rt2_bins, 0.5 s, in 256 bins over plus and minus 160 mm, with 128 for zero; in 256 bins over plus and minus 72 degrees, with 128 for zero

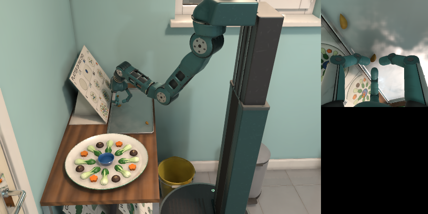R 469 -326 26, 0 0 -100, -59 81 0, 24, tips 0 -20 136, 18 10 136, -17 10 137. Base. Camera 300 1148 935, -3 -84 -54, -100 3 1

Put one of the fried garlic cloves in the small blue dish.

0 128 128 109 128 128 128 214 128 128 128 128 128 128 128 128 128 128 128 128
